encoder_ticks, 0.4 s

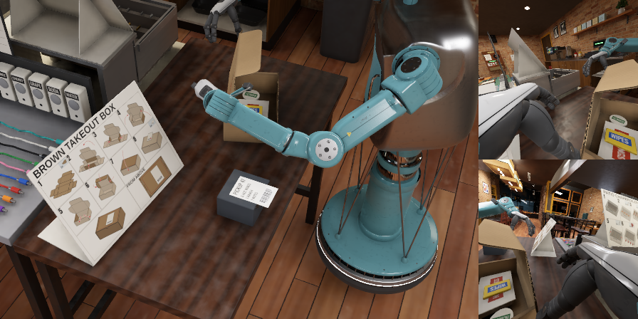R joints 76 41 -56 70 114 -60 -16, 613 -160 974, -20 57 -80, 78 59 23, 91, tips 11 -9 123, 22 97 126, 4 97 126. L joints 65 31 -30 71 92 -73 -11, 614 160 974, -19 -57 -80, -79 57 -22, 89, tips 12 7 123, 21 -96 126, 4 -96 125. Torso joints 250. Base. Camera 467 1506 2078, 4 -71 -71, -100 -7 2
2911,2509,1415,2841,3341,1360,1863,91,11,-9,123,22,97,126,4,97,126,2787,2404,1710,2852,3099,1213,1920,89,12,7,123,21,-96,126,4,-96,125,250,0,0,2048

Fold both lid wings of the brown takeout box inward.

2879,2548,1410,2969,3314,1418,1940,75,19,0,126,21,99,126,4,100,126,2728,2429,1712,2992,3078,1248,2011,74,18,0,125,21,-98,126,4,-98,125,250,0,0,2048
